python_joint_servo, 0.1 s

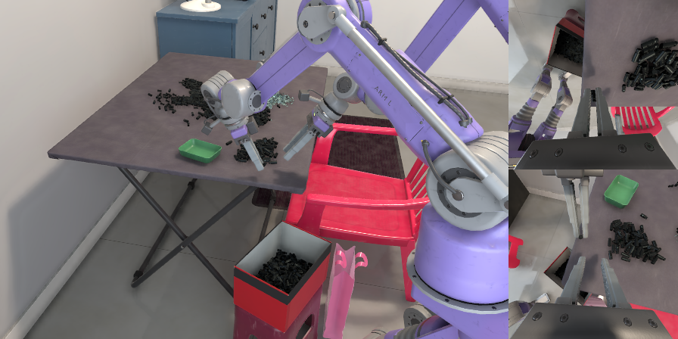R joints -14 43 147 26 57 130, 513 64 728, 34 49 -80, 81 -58 -1, 30. L joints 5 56 126 22 97 -129, 531 146 706, -21 -38 -90, 84 -54 3, 9. Torso joints 286. Camera -298 734 1328, 70 -48 -53, -55 -83 3
right.servo_j([-0.247, 0.746, 2.565, 0.456, 0.987, 2.268])
right.gripper.move(0.030)
left.servo_j([0.095, 0.974, 2.198, 0.387, 1.694, -2.250])
left.gripper.move(0.009)
torso.move(0.286)

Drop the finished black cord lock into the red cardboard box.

right.servo_j([-0.167, 0.666, 2.535, 0.498, 1.029, 2.188])
left.servo_j([0.129, 0.840, 2.342, 0.382, 1.606, -2.229])
left.gripper.move(0.000)
